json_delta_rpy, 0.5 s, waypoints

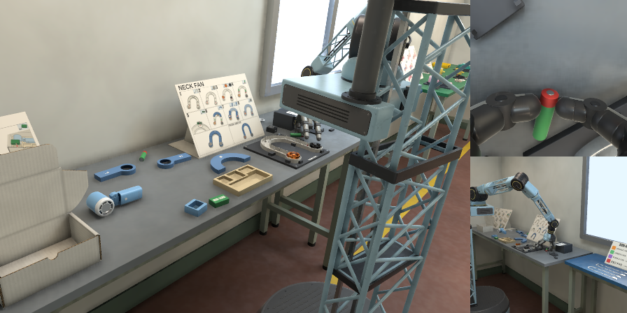R 591 -344 12, -13 22 -97, -91 36 20, 13, tips 0 -20 158, 30 117 163, 0 17 159, -30 117 163. Base. Camera -572 961 626, 72 -57 -40, -59 -80 7

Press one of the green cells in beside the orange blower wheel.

{"arm": {"position": {"x": -30.4, "y": -9.0, "z": 0.5}, "rotation": {"roll": -1.1, "pitch": 1.2, "yaw": -2.5}, "grip": 0.06, "thumb": {"thumb_x": 0.0, "thumb_y": 2.0, "thumb_z": -1.0}, "index": {"index_x": 0.0, "index_y": -6.9, "index_z": 4.3}, "middle": {"middle_x": 0.0, "middle_y": -2.9, "middle_z": -0.4}, "ring": {"ring_x": 0.0, "ring_y": -6.9, "ring_z": 4.3}}}
